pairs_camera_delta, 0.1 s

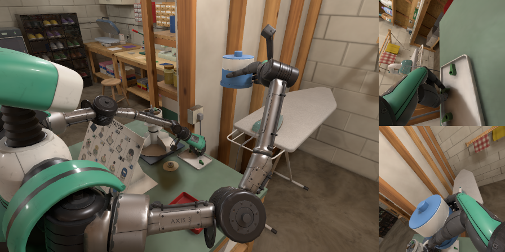R 172 -177 735, -60 -4 80, 76 -31 56, 91, tips 15 -11 123, 20 96 126, 4 95 126, -13 93 122, -28 94 107. L 51 146 1182, 11 60 79, -96 -14 24, 0, tips 15 -36 124, 16 -57 126, 7 -44 68, -10 -40 60, -21 -40 54. Base. Camera 738, 0 -87 -50

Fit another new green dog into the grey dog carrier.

R: position x=+0 y=+0 z=+0 grip=-15 thumb thumb_x=+1 thumb_y=+35 thumb_z=+4 index index_x=+0 index_y=-20 index_z=+1 middle middle_x=+1 middle_y=-12 middle_z=-1 ring ring_x=+0 ring_y=-3 ring_z=+0 little little_x=+0 little_y=+1 little_z=+0 | L: position x=-4 y=+0 z=-2 rotation rx=+0.3 ry=-1.1 rz=-0.1 grip=+1 thumb thumb_x=+1 thumb_y=-8 thumb_z=-2 index index_x=+2 index_y=+9 index_z=-3 middle middle_x=+0 middle_y=-1 middle_z=-2 ring ring_x=+0 ring_y=-1 ring_z=-1 little little_x=+0 little_y=+0 little_z=+0 | base forward=+0 left=+0 turn_left=+0.0
